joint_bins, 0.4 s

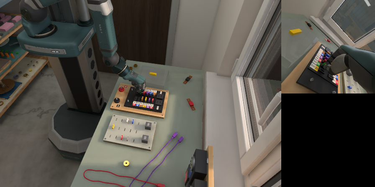R joints -83 54 123 -41 -1, 106 490 753, 3 13 -99, 10 99 13, 0, tips 15 44 122, 17 56 125, 7 45 63. Torso joints 645. Base. Camera 830 658 1533, -66 -15 -73, -22 98 -1

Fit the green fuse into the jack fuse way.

128 129 128 127 128 0 128 129 127 129 126 125 128 128 128 128 128 128 128
